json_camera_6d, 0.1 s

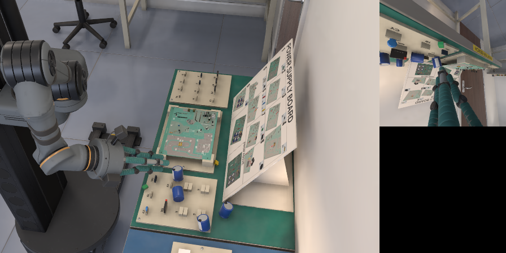R -81 100 1137, 78 11 61, -62 9 78, 21. Base. Camera 1775, 0 -68 -73
{"arm": {"position": [-0.081, 0.100, 1.137], "rotation": [-0.030, 0.990, -0.138, -0.620, 0.089, 0.779], "gripper": 0.021}, "base": [0.000, 0.000, 0.000]}

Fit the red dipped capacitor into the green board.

{"arm": {"position": [-0.072, 0.089, 1.149], "rotation": [-0.160, 0.983, -0.084, -0.657, -0.043, 0.752], "gripper": 0.019}, "base": [0.000, 0.000, 0.000]}
